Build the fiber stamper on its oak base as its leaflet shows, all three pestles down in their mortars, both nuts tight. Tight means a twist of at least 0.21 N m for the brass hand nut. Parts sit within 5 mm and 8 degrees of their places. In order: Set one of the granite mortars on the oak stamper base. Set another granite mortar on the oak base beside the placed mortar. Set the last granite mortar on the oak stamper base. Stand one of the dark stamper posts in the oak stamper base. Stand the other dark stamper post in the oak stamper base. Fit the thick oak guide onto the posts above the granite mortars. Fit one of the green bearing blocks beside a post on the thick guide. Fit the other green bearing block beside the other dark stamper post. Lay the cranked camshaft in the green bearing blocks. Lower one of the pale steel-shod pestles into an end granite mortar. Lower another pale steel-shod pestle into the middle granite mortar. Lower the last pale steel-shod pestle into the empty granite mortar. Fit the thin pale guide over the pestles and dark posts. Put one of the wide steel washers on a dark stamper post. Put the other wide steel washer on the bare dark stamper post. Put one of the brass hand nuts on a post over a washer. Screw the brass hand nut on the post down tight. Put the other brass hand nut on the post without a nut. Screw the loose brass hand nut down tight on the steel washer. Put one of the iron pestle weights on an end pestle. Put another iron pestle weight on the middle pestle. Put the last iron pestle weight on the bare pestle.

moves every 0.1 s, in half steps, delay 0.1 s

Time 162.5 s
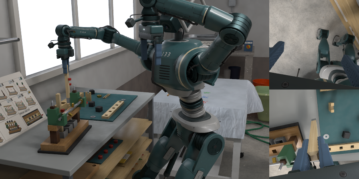C515 R406588660499600500516500599015e460545713 L513554530500600500463500593110e580524508

hold
hold
hold
hold
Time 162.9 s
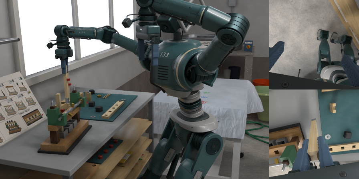C515 R406588659499600500517500599015e459545712 L511553528500600500464500593110e578524506

hold
hold
hold
R504482477
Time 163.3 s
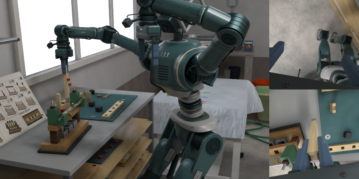C515 R406588659499600500517500599015e459545712 L511554528500600500464500593110e578524506

R508462454
R511444435
R514436425
R516432419
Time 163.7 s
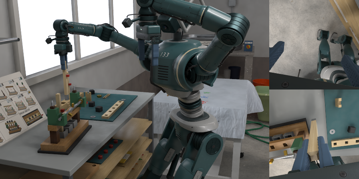C515 R407579648499600500517500599015e457541705 L511554528500600500464500593110e578524506

R516434419
R514432418
R514438418500502500500
R515460412
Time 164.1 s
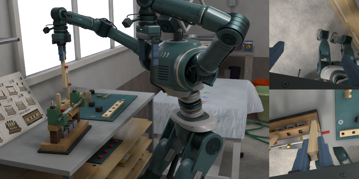C515 R411565631500600500517500599015e455533690 L511554528500600500464500593110e578523506

R518486407
R517512404
R517530404
R516548410e500512436
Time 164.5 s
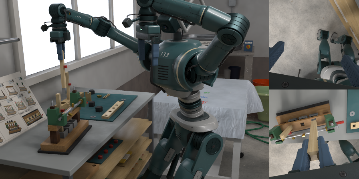C515 R414563610500600500518500598015e455531672 L511554528500600500464500593110e578523506

R514558423
R509560452
R505554480
R500534496
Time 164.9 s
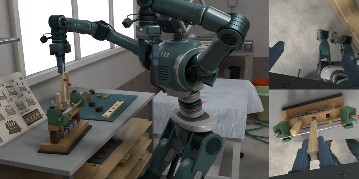C515 R417577596500600500518500598015e454535661 L511554528500600500464500593110e578524506

R500516500
hold
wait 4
R502498501
hold
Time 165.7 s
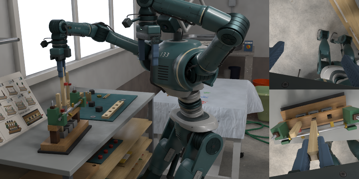C515 R417579596500600500518500598015e453536662 L511554528500600500464500593110e578524506

hold
hold
R500512500
R500522500501498498500
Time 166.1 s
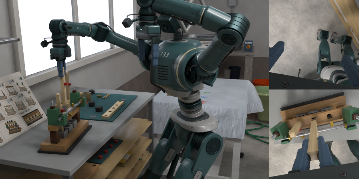C515 R417580596500600500518500598015e453537662 L511554528500600500464500593110e578524506

R500526500
R500522500
hold
hold
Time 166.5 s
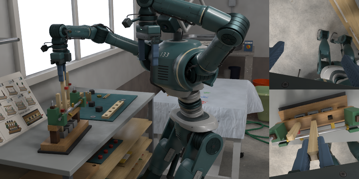C515 R417584596500600500517500599015e452538663 L511554528500600500464500593110e578524506

hold
R503518499
R502536501
R500546500
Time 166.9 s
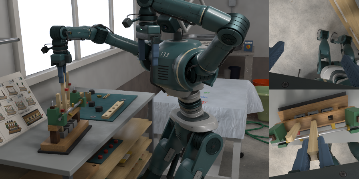C515 R417588596499600500517500599015e451540663 L511554528500600500464500593110e578524506

R500546500
R500546500
R500544500
R500544500
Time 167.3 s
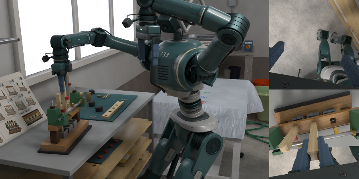C515 R417597596500600500517500599015e450543664 L511554528500600500464500593110e578524506

R502542501
R500534500
R499524502
R499512502
